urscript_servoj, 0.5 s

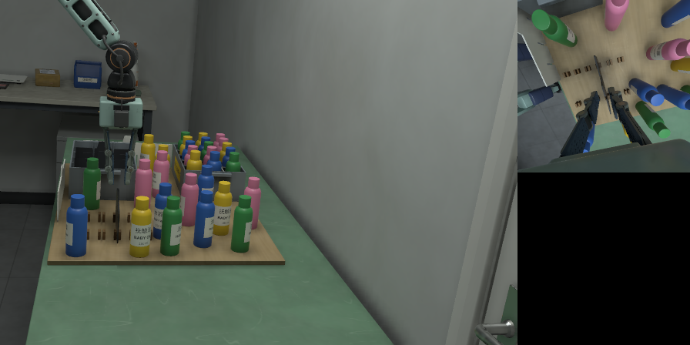R joints 21 24 10 114 -5 42 81, 463 -91 153, 2 1 -100, 100 2 2, 24. Torso joints 406. Base. Camera 425 -1547 609, 24 93 -28, 97 -22 11
servoj([0.3667, 0.4152, 0.1767, 1.9876, -0.0813, 0.7267, 1.4061])
rq_move(211)
set_torso([0.406])
set_base([0.000, 0.000, 0.0000])

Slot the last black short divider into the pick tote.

servoj([0.3437, 0.4672, 0.1599, 1.9825, -0.1022, 0.6957, 1.4282])
set_base([0.000, 0.000, 0.0001])
